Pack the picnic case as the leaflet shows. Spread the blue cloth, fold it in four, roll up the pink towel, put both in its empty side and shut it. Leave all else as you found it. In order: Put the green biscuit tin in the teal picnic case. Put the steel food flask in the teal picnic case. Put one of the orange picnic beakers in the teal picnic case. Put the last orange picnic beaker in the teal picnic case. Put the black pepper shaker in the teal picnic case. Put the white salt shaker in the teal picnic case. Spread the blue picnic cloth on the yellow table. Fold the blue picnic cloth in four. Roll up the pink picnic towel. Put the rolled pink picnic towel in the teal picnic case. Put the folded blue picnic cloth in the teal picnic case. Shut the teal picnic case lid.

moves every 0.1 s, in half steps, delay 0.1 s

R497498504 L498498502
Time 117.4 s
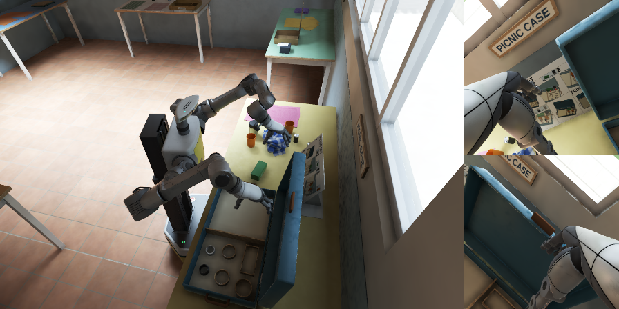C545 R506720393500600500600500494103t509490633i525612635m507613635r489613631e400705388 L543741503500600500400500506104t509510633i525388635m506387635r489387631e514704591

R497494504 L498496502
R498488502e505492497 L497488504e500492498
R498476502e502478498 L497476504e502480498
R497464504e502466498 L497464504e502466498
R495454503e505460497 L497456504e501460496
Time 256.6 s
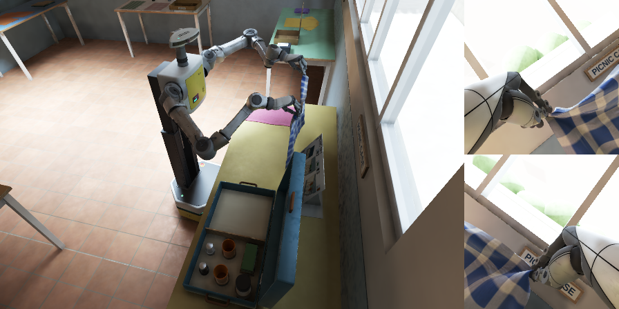C545 R569706523564577500577436501000t517542635i526554636m506553636r489552632e450729486 L595706623556577468433564537000t520443631i529439638m505458629r489449632e517693732

Rt506544475 Lt504469480
Rt506544475 Lt504469480
Rt506544475 Lt504469480
Rt506544475 Lt504469480
Rt506544475 Lt504469480
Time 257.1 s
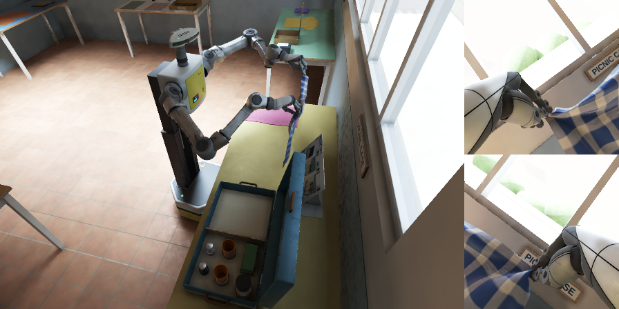C545 R569706523564577500577436501000t517542635i526554636m506553636r489552632e450729486 L595706623556577468433564537000t520443631i529439638m505458629r489449632e517693732

Rt506544475 Lt504469480
Rt506544475 Lt504469480
Rt506544475 Lt504469480
Rt506544475 Lt504469480
Rt506544475 Lt504469480
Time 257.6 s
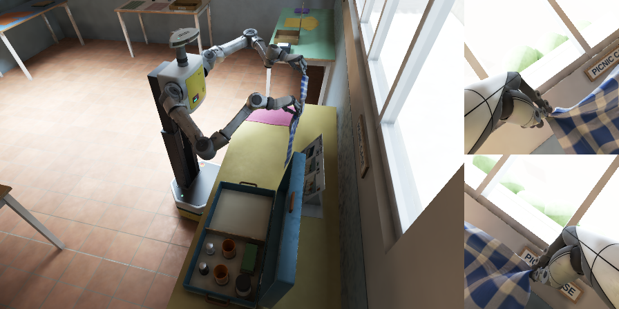C545 R569706523564577500577436501000t517542635i526554636m506553636r489552632e450729486 L595706623556577468433564537000t520443631i529439638m505458629r489449632e517693732

Rt506544475 Lt504469480
Rt506544475 Lt504469480
Rt506544475 Lt504469480
Rt506544475 Lt504469480
Rt506544475 Lt504469480
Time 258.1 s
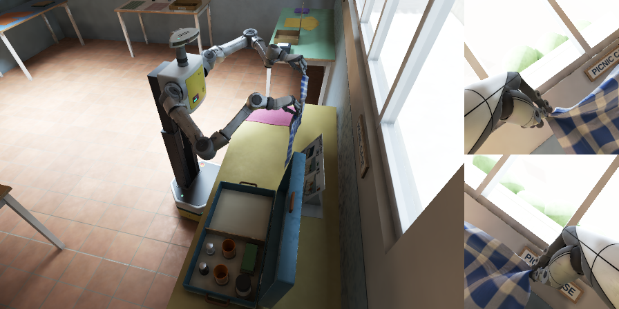C545 R569706523564577500577436501000t517542635i526554636m506553636r489552632e450729486 L595706623556577468433564537000t520443631i529439638m505458629r489449632e517693732

Rt506544475 Lt504469480
Rt506544475 Lt504469480
Rt506544475 Lt504469480
Rt506544475 Lt504469480
Rt506544475 Lt504469480
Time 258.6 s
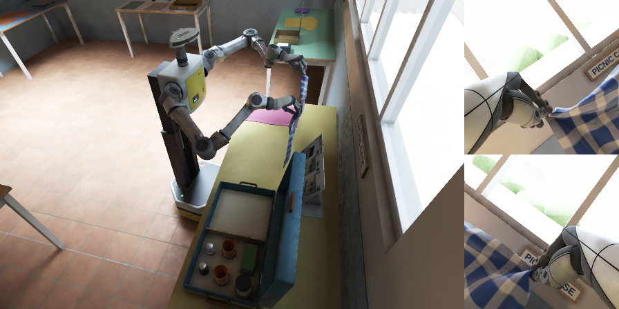C545 R569706523564577500577436501000t517542635i526554636m506553636r489552632e450729486 L595706623556577468433564537000t520443631i529439638m505458629r489449632e517693732

Rt506544475 Lt504469480
Rt506544475 Lt504469480
Rt506544475 Lt504469480
Rt506544475 Lt504469480
Rt506544475 Lt504469480
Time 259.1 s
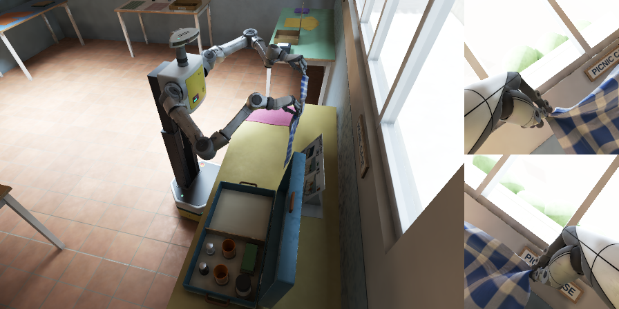C545 R569706523564577500577436501000t517542635i526554636m506553636r489552632e450729486 L595706623556577468433564537000t520443631i529439638m505458629r489449632e517693732

Rt506544475 Lt504469480
R498498500t506544475 L498498500t504469480
R500498500t506544475 L502498502t504469480 B499499500
R506498503t506544475 L506498503t504469480 B497497500
R509498505t506544475 L509496505t504469480 B495495500
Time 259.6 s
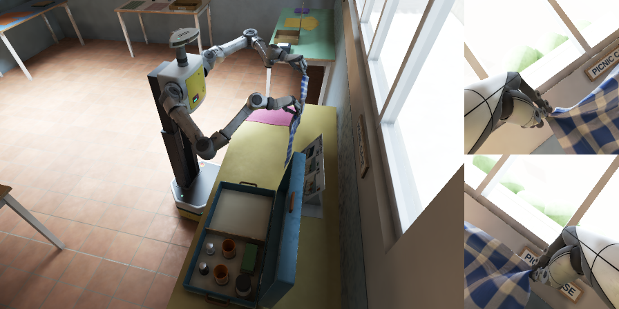C545 R569706523564577500577436501000t517542635i526554636m506553636r489552632e450729486 L595707623556577468433564537000t520443631i529439638m505458629r489449632e517693731

R511498506t506544475 L509496505t504469480 B493494500
R513496506t506544475 L513496506t504469480 B492493500
R519496507t506544475 L519496507t504469480 B491492500
R523498509t506544475 L523496509t504469480 B490491500
R527500510t506544475 L525498510t504469480 B489490500
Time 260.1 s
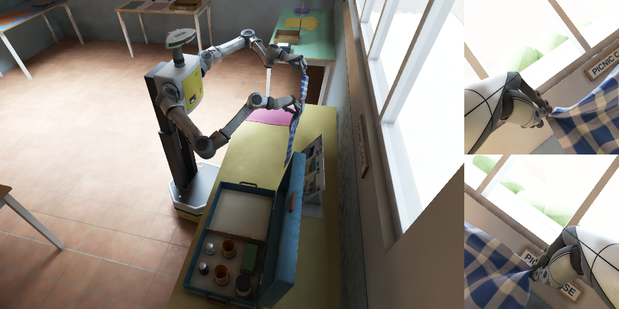C545 R569706523564577500577436501000t517542635i526554636m506553636r489552632e449729487 L595706623556577468433564537000t520443631i529439638m505458629r489449632e513693730

R527498510t506544475 L527498510t504469480 B488490499
R527496510t506544475 L527496510t504469480 B487489499
R527498510t506544475 L527496512t504469480 B487489500
R527496510t506544475 L527496512t504469480 B488489500
R527498512t506544475 L527498512t504469480 B488489500
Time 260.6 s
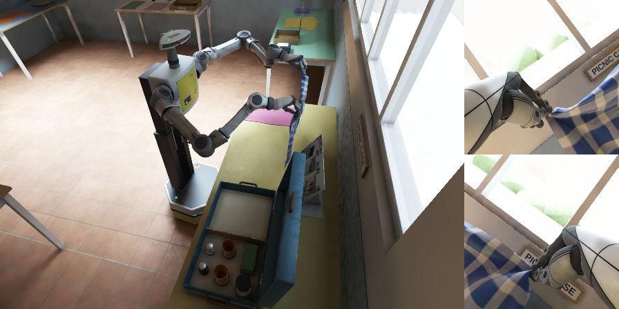C545 R569706523564577500577436501000t517542635i526554636m506553636r489552632e448728489 L595706623556577468433564538000t520443631i529439638m505458629r489449632e506694726

R527500510t506544475 L527498510t504469480 B488490500
R525498510t506544475 L525498510t504469480 B489490500
R519496509t506544475 L521496509t504469480 B490491499
R517498508t506544475 L517498506t504469480 B491492500
R516498504t506544475 L514496504t504469480 B493494500
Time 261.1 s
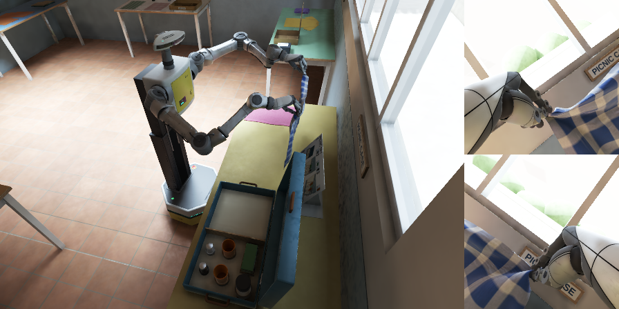C545 R569707523564577500577436501000t517542635i526554636m506553636r489552632e446726491 L595706623556577468433564538000t520443631i529439638m505458629r489449632e500694722

R512496504t506544475 L511498506500498500500t504469480 B494495500
R508498503t506544475 L509498505t504469480 B496496500
R504498503t506544475 Lt504469480 B497498500
Rt506544475 L498494500t504469480
Rt506544475 Lt504469480
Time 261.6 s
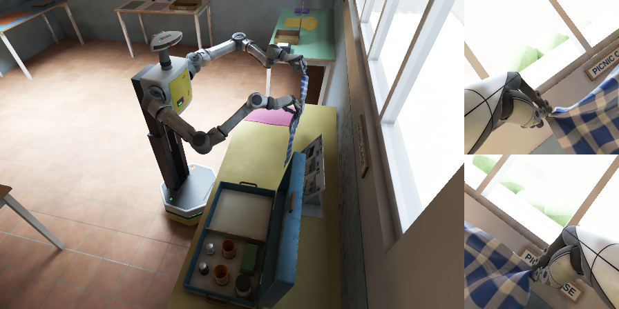C545 R569706523564577500577436501000t517542635i526554636m506553636r489552632e445726492 L595706623556577468433564537000t520443631i529439638m505458629r489449632e497694720

Rt506544475 Lt504469480
Rt506544475 Lt504469480
Rt506544475 Lt504469480
Rt506544475 Lt504469480
Rt506544475 Lt504469480
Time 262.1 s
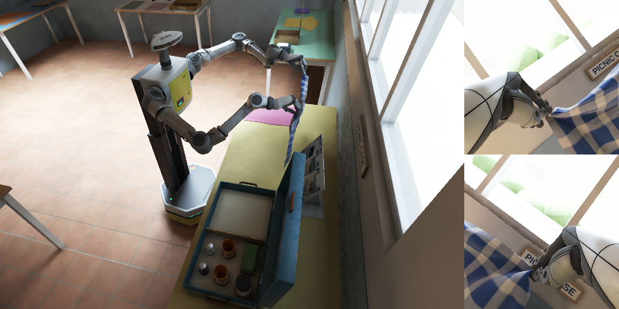C545 R569706524564577500577436501000t517542635i526554636m506553636r489552632e445726493 L595706623556577468433564537000t520443631i529439638m505458629r489449632e497694720

Rt506544475 L496498499t504469480
Rt506544475 Lt504469480
Rt506544475 Lt504469480
Rt506544475 Lt504469480
Rt506544475 Lt504469480
Rt506544475 Lt504469480
Rt506544475 Lt504469480
R498500498t506544475 L505500497t504469480
R505506495t506544475 L517504492t504469480
R511512491500502502500t506544475 L534510487502498500500t504469480
R518516490t506544475 L545516482t504469480
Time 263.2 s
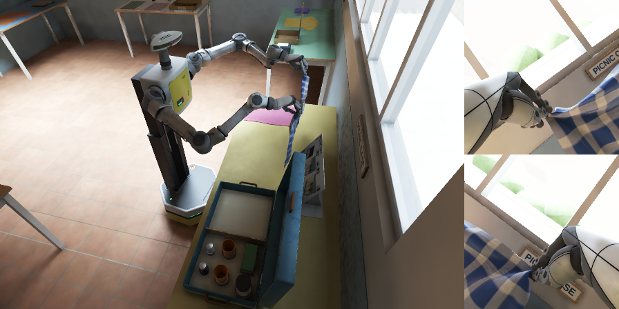C545 R570707523564577500577436501000t517542635i526554636m506553636r489552632e445726493 L597707623556577468433564537000t520443631i529439638m505458629r489449632e498695719

R499528496501504504500t506544475 L524526489502498502500t504469480
R465544505501504506500t506544475 L481544503503496506500t504469480
R431556515501504508500t506544475 L439556516505496507500t504469480
R412562520501504510500t506544475 L416562521505496507500t504469480
R410570522501504510500t506544475 L410568522505496509500t504469480e472512541
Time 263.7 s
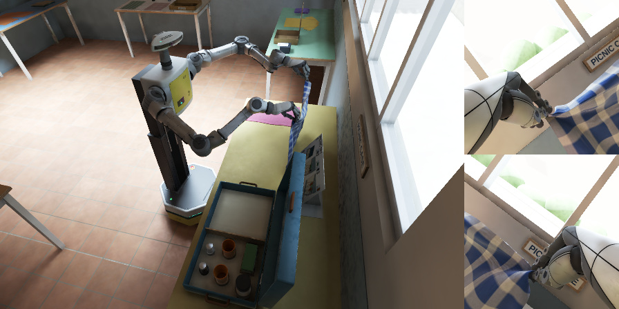C545 R566717523560580499580439498000t517542635i526554636m506553636r489552632e442732492 L598717622553580472429560537000t520443631i529439638m505458629r489449632e499699717

R414578522501502510500t506544475 L414576520505496511500t504469480
R418582521501502510500t506544475e450550485 L419582519505498511500t504469480
R421584519500502512500t506544475 L421584519505498509500t504469480
R421584519500500512500t506544475 L421584519505500509500t504469480
R421586519501500510500t506544475 L421586519505500511500t504469480
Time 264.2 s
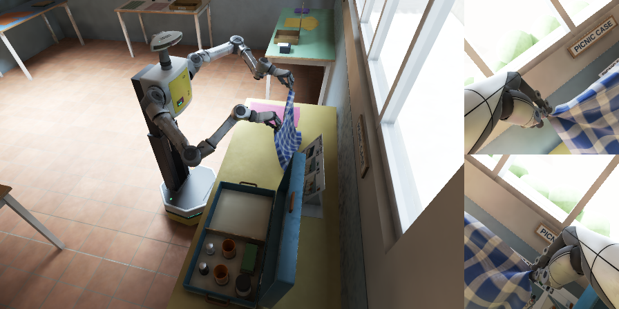C545 R544737529554584497584446496000t517542635i526554636m506553636r489552632e429746488 L577737628548584476424554537000t520443631i529439638m505458629r489449632e491703728

R421586519501500510500t506544475 L421584519505500511500t504469480
R421586519503500510500t506544475 L421584519505498509500t504469480
R421586519503502510500t506544475e441546500 L421584519505498509500t504469480e479526517
R421586519501502510500t506544475e439544502 L421584519505500509500t504469480e480524515
R423584519501500510500t506544475 L423584519505500509500t504469480
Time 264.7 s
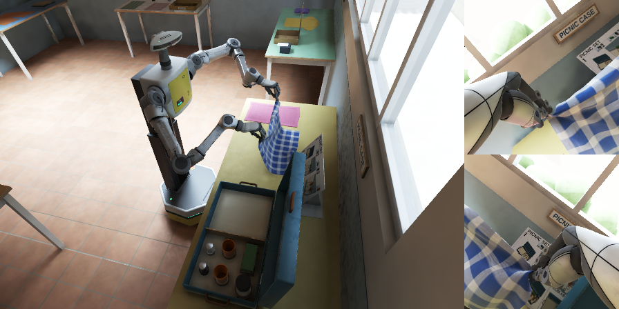C545 R524759534546589498588453494000t517542635i526554636m506553636r489552632e413761487 L556759633542589480420546538000t520443631i529439638m505458629r489449632e484710735

R423584519501500510500t506544475 L423584517505500509500t504469480
R423584519501500510500t506544475 L423584517505500509500t504469480
R423586519501502510500t506543475 L423584519505500509500t504469480
R423584517501502510500t506543475e431534515 L423584519505498509500t504469480e479538509
R423586519501500510500t506543475e429530514 L423584519505498511500t504469480e479540507
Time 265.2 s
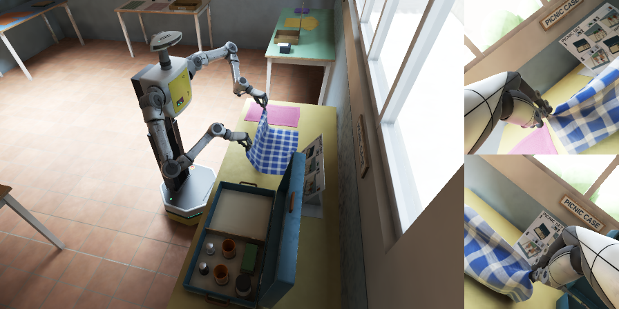C545 R504781539539592497592461494000t517542635i526554636m506553636r489552632e395773490 L537781638535592483417539539000t520443631i529439638m505458629r489449632e477719739

R423584519501500510500t506543475e429528516 L423584519505498511500t504469480e477542507
R423586519501500510500t506543475e427528520 L423586519505500509500t504469480e473546506
R423582519501502510500t506543475e428522522 L423582517505500509500t504469480e473546504
R425578518501502510500t506543476 L425578520505500509500t504469480e471544504
R431568517502500512500t506543476 L431568517505498511500t504469480e477536503
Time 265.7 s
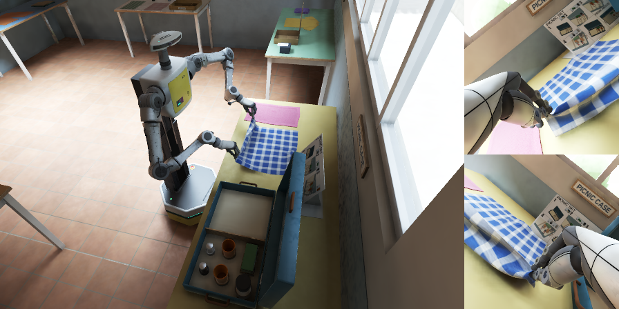C545 R484804544531595497595469493000t517542635i526554636m506553636r489552632e375780495 L517804644528595487414531540000t520443631i529439638m505458629r489449632e470731741

R437556515502500514500t506543476 L439556516506500513500t504469480
R443546514502500514500t506543476 L445544515506500513500t504469480
R446540513502500514500t506543476m499487492 L443540514506500515500t504469480
R450534511500500514500t506543476 L450532513506500513500t504469480
R458526510500500512500t506543476 L460524511507500511500t504469480i490529487
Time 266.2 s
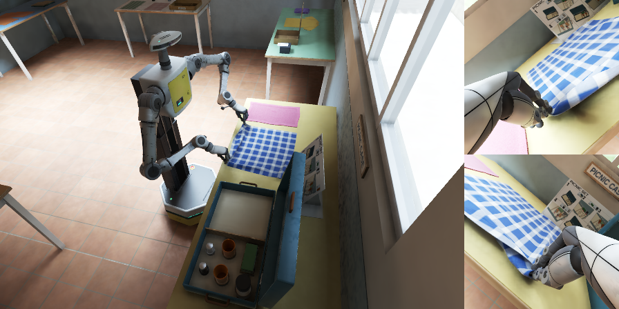C545 R468818548520598499598480492000t517543635i526554636m506553636r489552632e363782498 L501818648518598492411520541000t520443631i529439638m505458629r489449632e464737742

R473516506501500508500t505537480i493479489m500491494r500503500 L475514507t502475485i490527488m500497501r500497500
Rt501515493i498499499m500505498r500509500 L488506502t498499497i494511495m501483505r500489501
Rt498489499i500515500m500521501r500520501 Lt495523503i497490499m500475506r500482501
Rt497481500i499521499m499516500r500524501 Lt495530503i496489498m501473504r500481500
Rt496477501i499520498m500517500r500515499 Lt494535503i498483498r500488499
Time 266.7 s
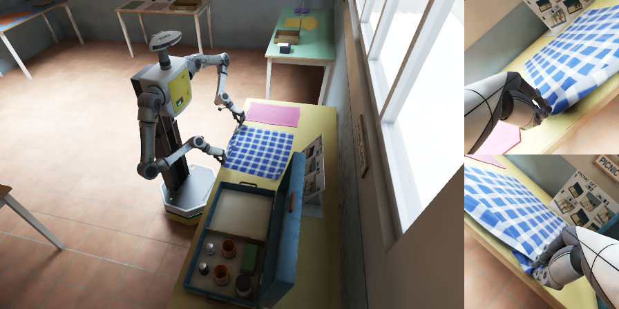C545 R462822550514599499599486492000t518544633i526558636m507558635r489558632e360783499 L495822649513599494410514541000t520443630i529438637m505447632r489441632e463739743

Rt498488501i499510500m500507500r500506499 Lt497517501i499490499m501490501r500491499
Rt500497500i499502500m500504500 Lt499505500i499496499
Rt500501500 Lt500498500i499501500m500498500
Ri500499500
hold
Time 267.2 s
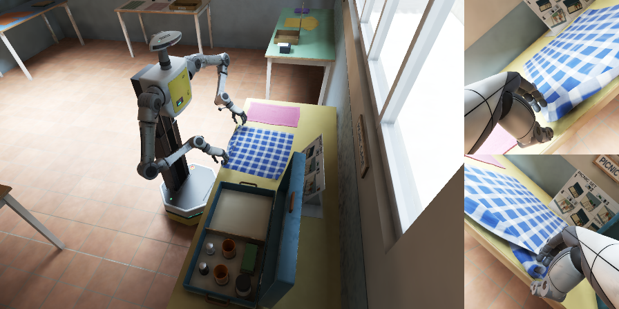C545 R462822550514599499599486492037t514524634i525577635m506577635r489577631e360783499 L495822649513599494410514541037t514477634i525423635m507423636r488423631e463739743

R492494497500500502500 L495494503502500502500
R485486494501500506500t500499500i500501500m500501500r500501500 L488486510503500506500t500501500i500499500m500499500r500499500
R483474494501500508500t499496500i500505500m500504500r500505500 L488474512503500508500t499504500i500496500m500495500r500496500
R487464492501500510500t499493500i500508500m500508500r500508500 L494462511505500509500t499507500i500492500m500492500r500493500e517454506
R509448493501500510500t498490500i500510500m500510500r500510500e546486474 L512446500505500509500t498510500i500490500m500490500r500490500
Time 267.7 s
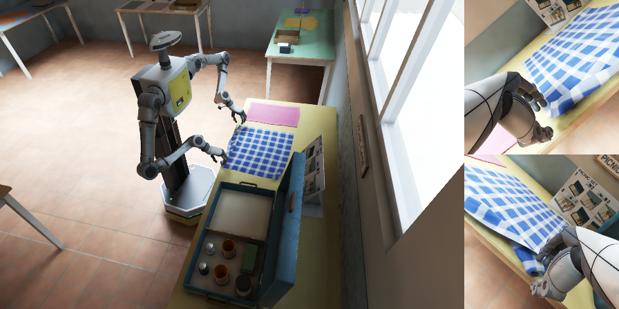C545 R460821549511599499599489492037t514524634i525577635m506578635r489578631e360781497 L493821651510599496410511541037t514476634i524422635m506423635r488422631e463735744

R537436495e576488476 L535434483503500506500
R555428498499500504500r500504500 L547428470501500504500
R559428500499500504500 L549428470501500504500
R546440500501500504500 L538440477
R530458500 L525458483
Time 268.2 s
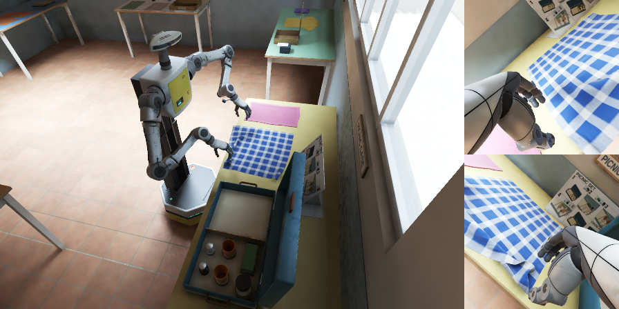C545 R469804548505600499600495492059t512513634i525588635m506588635r489589631e378778493 L502804648504600498409504541059t512487634i524412635m506412635r488411631e472723742

R514476500 L510476489500500500500
hold
hold
L498498500
hold
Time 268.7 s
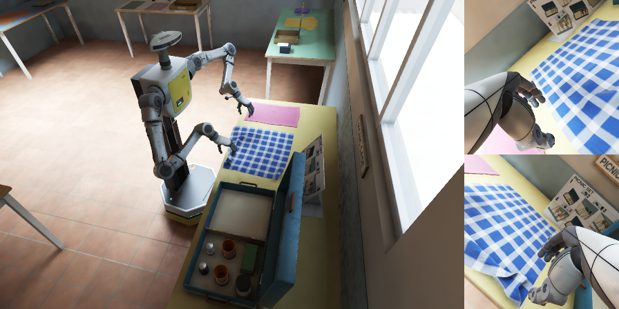C545 R473798548504600500600496492059t512513634i525588635m506589635r489589631e385777493 L505798645503600498409503541059t512487634i524412635m506412635r488411631e474720741

R498498500
R498498500500498500500t501503500i500498500m500498500r500498500
R498502500500494500500t501507500i500494500m500494500r500494500
R498506498500488500500t502509500i500491500m500491500r500491500
R500512498500476500500t501509500i500490500r500494500
R503516496500468500500t501503500i500495500m500495500r500495500
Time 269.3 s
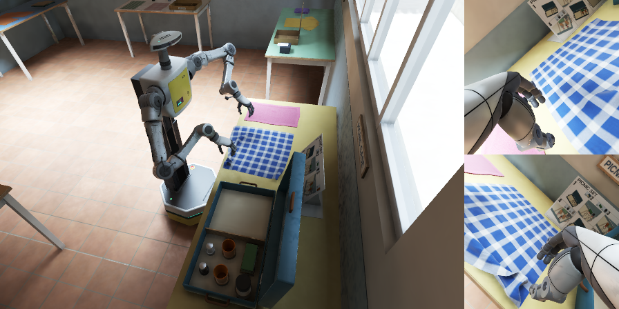C545 R474799548503600500600497498044t514521634i525581635m506581635r489582632e384776491 L505798645503600498409503541059t512487634i524412635m506412635r488411631e474720741

R503520496500464502500t500503500i500497500m500496500r500495500
R503520496500462502500t500503500i500498500m500499500
R503520496500462500500t501514497i499491498m500496499r500498500
R503520496500462500500t500501500i500499500m500499500
R502520498500462500500i500502501e513454465
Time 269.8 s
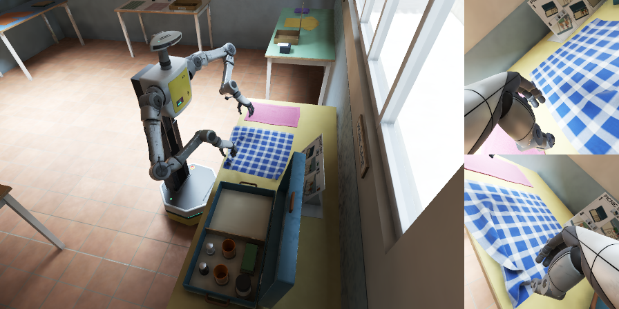C545 R475805547502600500595498531026t516532633i524571634m506576635r489576631e383768483 L505798645503600498409503541059t512487634i524412635m506412635r488411631e474720741

R502520498500460502500e519452466
R503520496500460502500e522456471
R503520496502462502500e526458473
R502518498502462500500e529458478
R503518496500462500500e533458480
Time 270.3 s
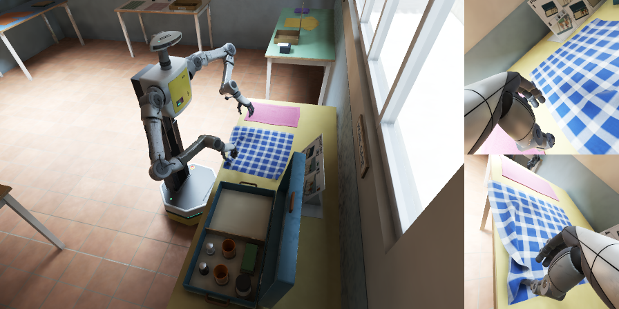C545 R476811547501600500579500561033t515526634i525575636m506576635r489576631e388757475 L505798645503600498409503541059t512487634i524412635m506412635r488411631e474720741

R502518498500464500500e536458485
R502522498500466502500e538464489
R502534498500474502500e531482498
R500546498500484500500
R498546500500492500500
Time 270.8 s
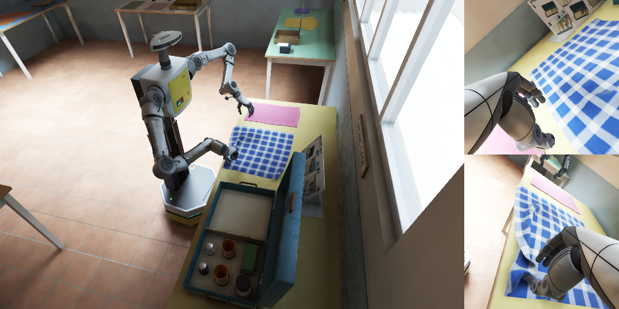C545 R477818547500600499558500581033t515526634i525575636m506576635r489576631e396749472 L505798645503600498409503541059t512487634i524412635m506412635r488411631e474720741

R496536499
R498520500
hold
hold
Rt500502500i500497500m500498500r500497500
Rt501505500i500494500m500495500r500495500
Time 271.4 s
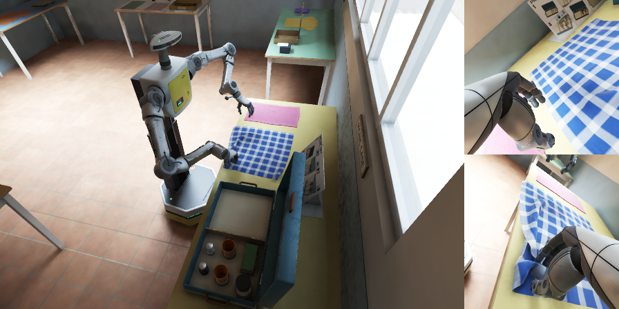C545 R477825546500600499556501583033t515526634i525575636m506576635r489576631e397751474 L505798645503600498409503541059t512487634i524412635m506412635r488411631e474720741

Ri500494500m500495500r500495500
Rt501504500i500494500m500495500r500495500
Rt501503500i500494499m500495500r500495500
Rt500503500i500493499m500495500r500494500
Rt501503500i500494500m500495500r500494500
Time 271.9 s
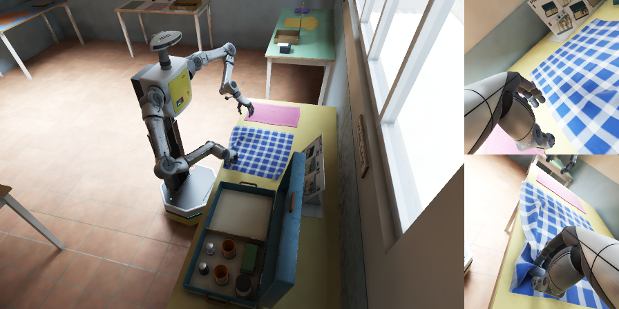C545 R477824546500600499557501582019t515532634i525567636m506569635r489568632e397751474 L505798645503600498409503541059t512487634i524412635m506412635r488411631e474720741

Rt501504500m500495500r500494500
Ri500495500m500495500r500494500
Rt501504500i500494500m500495500r500494500
Rt501504501i500494500m500495500r500494500
Rt501504500i500494499m500495500r500494500
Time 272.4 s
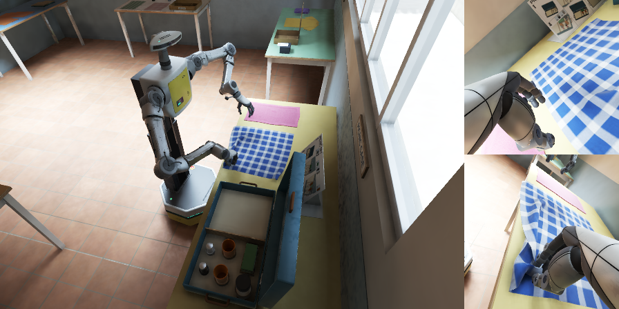C545 R477824546500600499557501582007t516536634i525559636m506561636r489560632e397751474 L505798645503600498409503541059t512487634i524412635m506412635r488411631e474720741

Rt501505500i500494499m500495500r500494500
Rt501506500m500494500
hold
Rt501512496i498493497m500496498
Rt504530488i495485493m499491495
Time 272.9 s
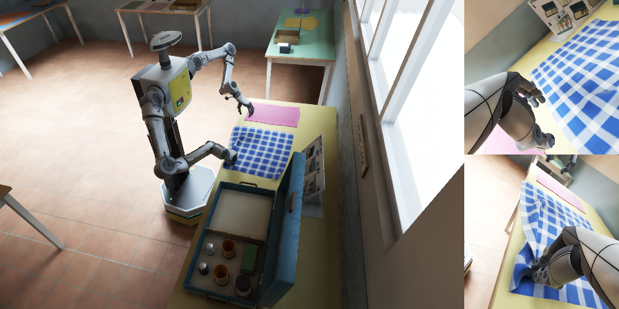C545 R477824546500600499557501582000t517539636i526553635m507554637r489551632e397751474 L505798645503600498409503541059t512487634i524412635m506412635r488411631e474720741

Rt506544477i493477488m499486492
R496498501t507548474i491478488m499485492
R488490502t506545475i490479489m500491495
R475482505t506542476i491475487m500494496
R462474509500504500500t505540476
